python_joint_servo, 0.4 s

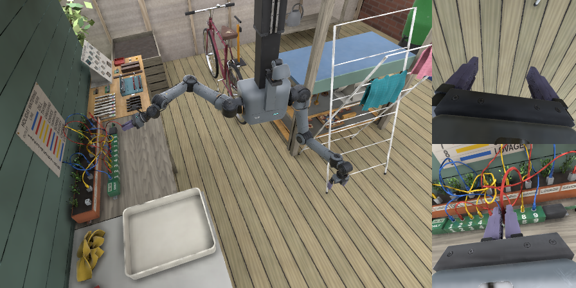R joints 73 144 -72 100 -35 -33 -61, 56 -928 972, 12 -96 -26, -99 -12 0, 11. L joints 14 4 20 84 -8 -99 -12, 494 392 442, 0 0 -100, 0 100 0, 94. Torso joints 103. Base. Camera 1273 -505 1976, -67 8 -74, 20 98 -9
right.servo_j([1.282, 2.516, -1.251, 1.749, -0.617, -0.571, -1.059])
right.gripper.move(0.011)
left.servo_j([0.248, 0.066, 0.341, 1.468, -0.142, -1.725, -0.207])
left.gripper.move(0.094)
torso.move(0.103)
base.move(0.000, 0.000, 0.000)

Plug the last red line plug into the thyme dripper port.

right.servo_j([1.279, 2.506, -1.246, 1.748, -0.623, -0.578, -1.051])
right.gripper.move(0.000)
left.servo_j([0.266, 0.071, 0.336, 1.449, -0.140, -1.721, -0.205])
base.move(0.026, 0.002, 0.000)
